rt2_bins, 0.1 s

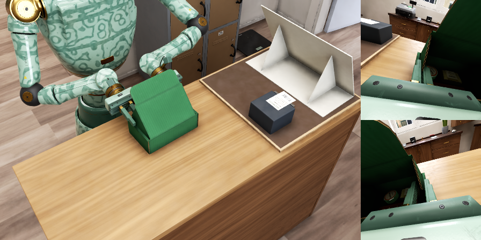R 541 -86 92, 98 3 -21, 3 -100 -2, 19. L 542 107 84, 97 5 -22, 6 -100 1, 2. Base. Camera 1380 -480 1052, -57 39 -72, 57 82 0

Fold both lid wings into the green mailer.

0 120 127 130 126 129 129 203 128 128 128 128 128 128 254 128 128 128
